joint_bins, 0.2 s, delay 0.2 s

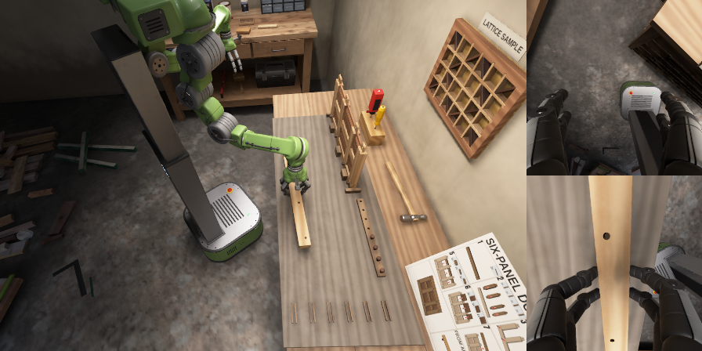R joints 63 -27 47 80 138 123 -75, 225 -485 69, 1 0 -100, -85 52 -1, 37, tips 18 -27 146, 18 26 146, -18 27 146, -18 -27 146. L joints 19 -32 88 58 61 -149 132, 426 314 230, 0 0 -100, 0 -100 0, 126, tips 18 74 147, 18 -74 147, -18 -74 147, -18 74 147. Torso joints 817. Base. Camera -202 -970 989, 31 54 -78, 81 -58 -8

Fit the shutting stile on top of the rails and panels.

129 130 127 126 129 128 127 46 128 128 128 128 128 128 128 128 128 128 128 128 126 126 129 129 128 128 130 255 128 128 128 128 128 128 128 128 128 128 128 128 128 133 101 128
